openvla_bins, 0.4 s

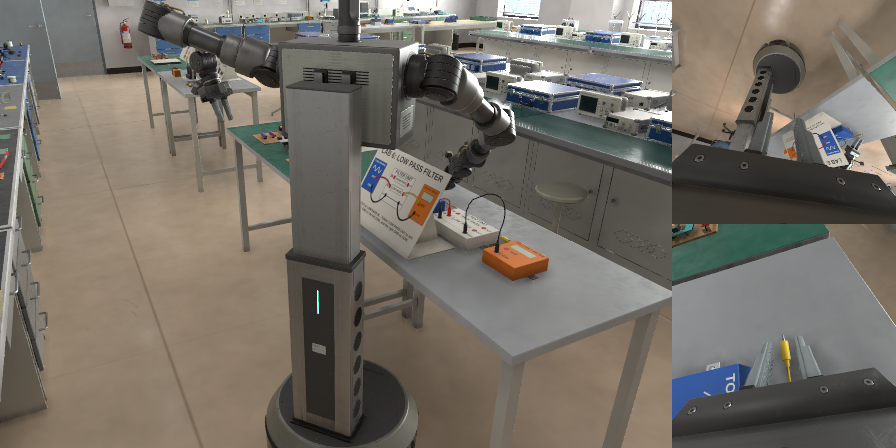R 407 -149 2235, -30 33 90, 91 -18 37, 30. L -393 -378 1950, 35 93 12, 64 -33 69, 30. Base. Camera 838, -1 -91 -42

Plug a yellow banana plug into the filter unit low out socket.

126 144 137 128 129 129 70 128 128 128 128 128 128 69 128 128 128
